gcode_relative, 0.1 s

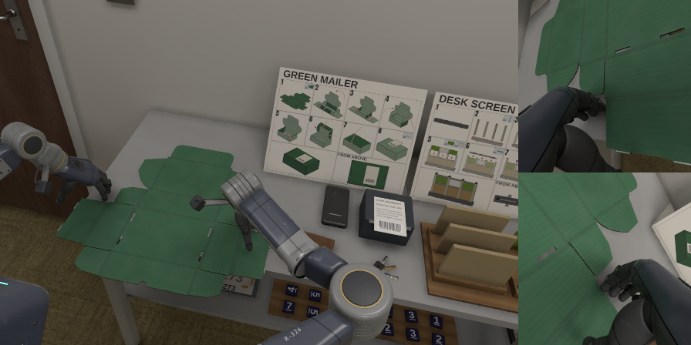R 572 -232 774, -17 -20 -96, 97 11 -20, 62, tips 15 8 125, 22 85 126, 4 86 125, -12 86 122, -28 89 109. L 618 208 775, 6 26 -96, -50 85 20, 93, tips 15 7 125, 21 -100 125, 4 -101 125, -12 -102 122, -28 -101 104. Base. Camera -58 -279 1568, 73 4 -68, 12 -99 6

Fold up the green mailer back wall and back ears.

T1 G91 G1 X2.3 Y-0.3 Z8.2 A0.0 B0.0 C0.0 S61.5
T2 G91 G1 X2.0 Y-0.1 Z8.6 A0.0 B0.0 C0.0 S92.3
